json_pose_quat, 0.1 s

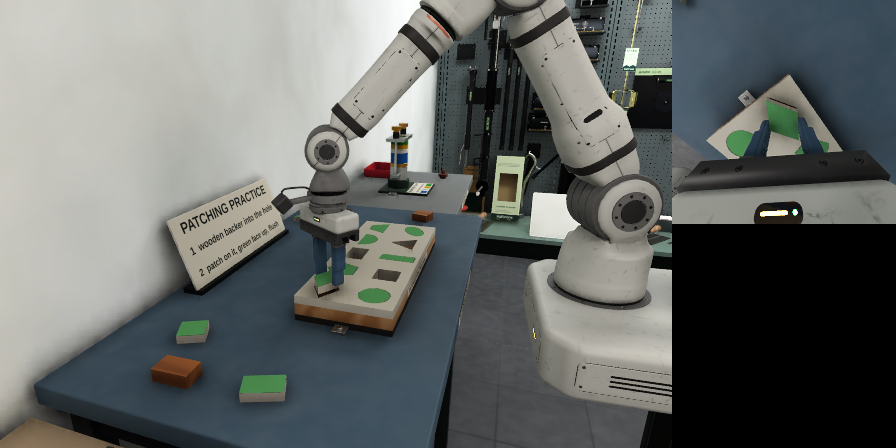R 523 139 75, 0 0 -100, 81 -59 0, 39. Base. Camera 294 863 420, 27 -91 -32, -96 -28 -1
{"arm": {"position": [0.523, 0.139, 0.075], "rotation": [0.002, 0.891, 0.455, 0.001], "gripper": 0.039}, "base": [0.000, 0.000, 0.000]}

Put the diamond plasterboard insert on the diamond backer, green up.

{"arm": {"position": [0.522, 0.139, 0.072], "rotation": [0.002, 0.889, 0.459, 0.001], "gripper": 0.035}}
